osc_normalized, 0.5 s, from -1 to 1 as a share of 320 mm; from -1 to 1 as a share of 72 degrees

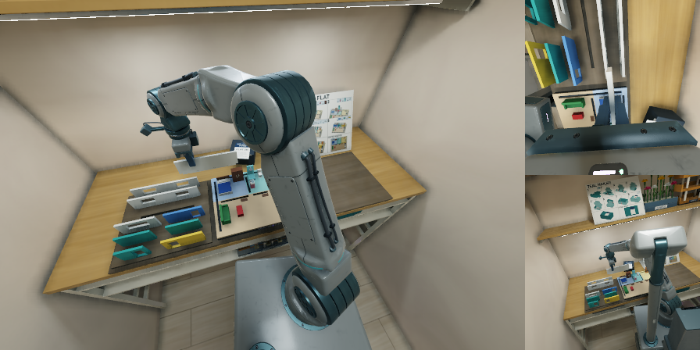R 465 357 199, 0 1 -100, 98 17 0, 8. Base. Camera 1 144 644, 65 -6 -76, -9 -100 0

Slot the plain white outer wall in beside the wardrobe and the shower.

[0.149, -0.280, -0.128, 0.000, 0.000, 0.000, 0.87, 0.000, 0.000, 0.000]
